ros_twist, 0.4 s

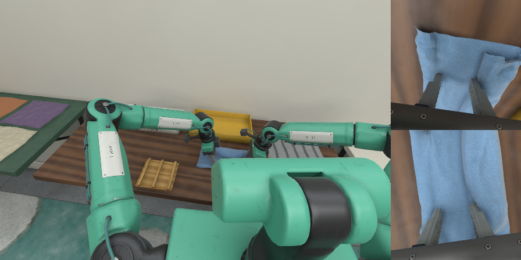R 586 -87 16, 5 31 -95, 100 -6 3, 44. L 597 59 16, 0 -31 -95, 100 -9 3, 44. Base. Camera -68 114 698, 78 5 -62, 9 -100 4

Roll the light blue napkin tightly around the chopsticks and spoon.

right_twist: {linear: {x: -0.011, y: 0.001, z: 0.000}, angular: {x: 0.00, y: 0.02, z: -0.01}}
right_gripper: {position: 0.054}
left_twist: {linear: {x: -0.012, y: 0.001, z: 0.000}, angular: {x: 0.00, y: 0.02, z: -0.01}}
left_gripper: {position: 0.054}
cmd_vel: {linear: {x: 0.000, y: 0.000}, angular: {z: 0.000}}
